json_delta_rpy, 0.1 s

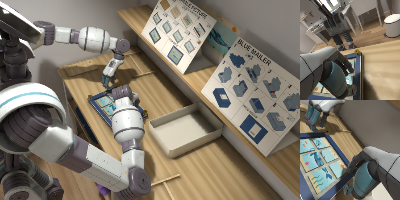R 556 100 111, 0 -2 -100, 84 54 -1, 36, tips 21 30 153, 33 86 155, 9 87 155. L 569 390 88, 1 1 -100, 85 52 1, 36, tips 21 -30 153, 33 -87 154, 9 -86 154. Base. Camera -26 -972 1342, 40 61 -68, 86 -51 5

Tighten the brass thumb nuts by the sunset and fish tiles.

{"right": {"position": {"x": 18.9, "y": 1.6, "z": -4.8}, "rotation": {"roll": -0.1, "pitch": 0.1, "yaw": 6.9}, "grip": 0.31}, "left": {"position": {"x": -12.4, "y": -0.9, "z": -0.6}, "rotation": {"roll": 0.0, "pitch": 0.1, "yaw": 6.9}}}
